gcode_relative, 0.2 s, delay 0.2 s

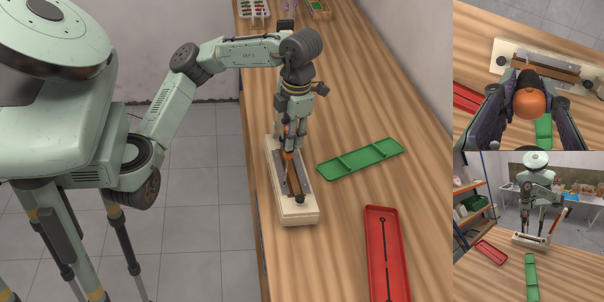R 619 77 242, 0 0 -100, -31 95 0, 31. Base. Camera 438 -662 889, 2 73 -68, 100 -4 -1

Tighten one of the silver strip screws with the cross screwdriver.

G91 G1 X-1.2 Y-0.8 Z0.4 A0.0 B0.1 C24.0 S21.7
